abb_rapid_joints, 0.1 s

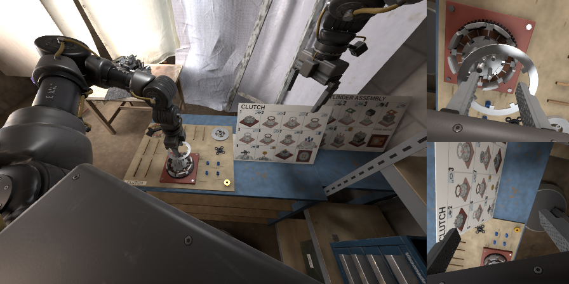R joints 134 -5 -139 73 -49 56 -145, 590 -66 402, 0 0 -100, -71 -70 0, 110. L joints 101 51 -117 130 -71 -7 96, 396 326 141, 1 0 -100, 94 33 1, 52. Torso joints 782. Base. Head 24 52. Camera 118 31 671, 56 25 -79, 41 -91 0
T_ROB_R: MoveAbsJ [134.2,-5.5,-139.1,73.2,-49.2,56.5,-144.8], vmax, fine, tool0;
T_ROB_R: g_MoveTo 110.0;
T_ROB_L: MoveAbsJ [101.0,51.0,-116.9,129.8,-71.3,-6.8,95.7], vmax, fine, tool0;
T_ROB_L: g_MoveTo 52.1;
Set_torso [781.8];
Set_base [0.0,0.0,0.0];
Set_head [24.0,52.0];

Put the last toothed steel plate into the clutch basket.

T_ROB_R: MoveAbsJ [134.0,-5.6,-139.2,73.0,-49.2,56.6,-144.9], vmax, fine, tool0;
T_ROB_L: MoveAbsJ [98.0,51.6,-117.7,133.7,-70.7,-10.7,99.2], vmax, fine, tool0;
T_ROB_L: g_MoveTo 54.6;
